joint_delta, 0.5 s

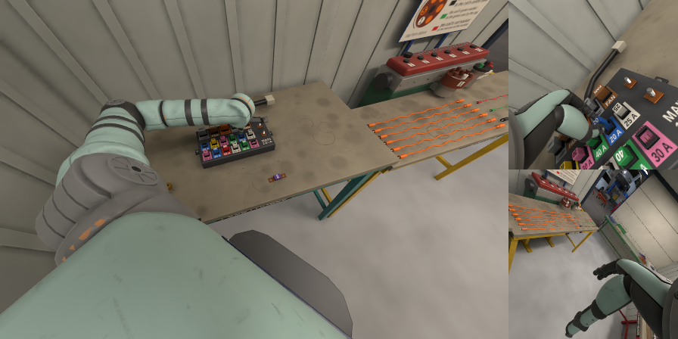R joints 54 132 -43 120 -100 70 -154, 357 -472 358, 0 0 -100, 91 -42 0, 81, tips 13 -10 103, 18 89 104, 3 90 105. L joints 34 71 -42 117 71 -114 137, 442 383 78, 1 4 -100, -64 -77 -4, 1, tips 13 -31 104, 13 -51 105, 6 -38 53. Torso joints 319. Base. Camera 78 41 556, 43 33 -84, 57 -82 -3

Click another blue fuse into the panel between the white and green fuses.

R499499501499499501500500 L491487491488473514496499t501488496i502512497m500500500 B500500500
